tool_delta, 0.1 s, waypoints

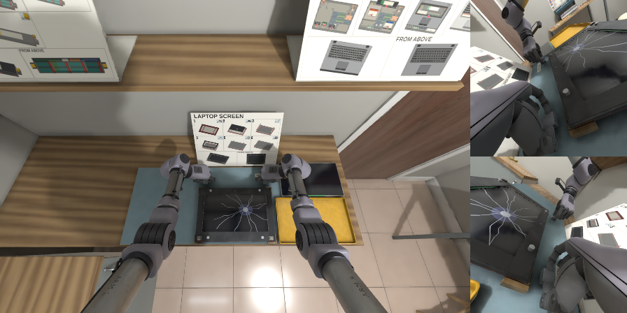R 151 897 292, -8 100 0, -98 -7 19, 10, tips 15 29 108, 22 61 110, 5 45 62, -12 43 56, -28 41 51. L -148 898 292, 7 100 0, -98 7 -19, 9, tips 15 -29 109, 22 -61 110, 5 -45 63, -12 -43 55, -28 -40 51. Base. Head 0 64. Camera 917, 0 90 43, 100 0 0

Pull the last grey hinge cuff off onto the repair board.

R500500505500500500490t505527484i498474481m500499500r500500499l500500499 L500501505500500500491t505474485i498525482m500500500r500501501l500500500 B500500500
